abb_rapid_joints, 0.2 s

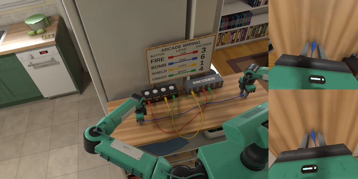R joints 101 56 -114 95 -85 74 -54, 606 -372 12, 0 0 -100, -100 -3 0, 32. L joints 105 55 -118 102 -85 72 -52, 582 336 12, 0 0 -100, 99 -11 0, 32. Torso joints 619. Base. Camera -211 376 1130, 70 -3 -72, -18 -98 -13
T_ROB_R: MoveAbsJ [101.1,56.4,-113.9,95.4,-85.1,74.4,-54.4], vmax, fine, tool0;
T_ROB_R: g_MoveTo 31.8;
T_ROB_L: MoveAbsJ [104.7,54.7,-118.4,101.6,-85.0,72.4,-52.0], vmax, fine, tool0;
T_ROB_L: g_MoveTo 32.1;
Set_torso [618.9];
Set_base [0.0,0.0,0.0];

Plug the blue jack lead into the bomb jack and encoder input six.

T_ROB_R: MoveAbsJ [101.1,56.4,-113.9,95.4,-85.1,74.4,-54.5], vmax, fine, tool0;
T_ROB_R: g_MoveTo 0.0;
T_ROB_L: MoveAbsJ [104.6,54.6,-118.4,101.4,-85.0,72.3,-52.0], vmax, fine, tool0;
T_ROB_L: g_MoveTo 0.0;
Set_base [0.1,0.0,0.0];
